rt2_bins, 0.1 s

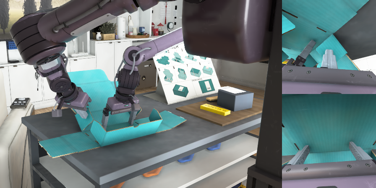R 543 -2 17, 35 -3 -94, 9 100 0, 110. L 586 120 69, 28 -58 -77, 91 42 1, 0. Base. Camera -388 679 462, 73 -62 -27, -64 -77 2

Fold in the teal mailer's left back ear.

0 128 128 128 128 128 128 1 130 121 124 128 128 128 255 128 128 128
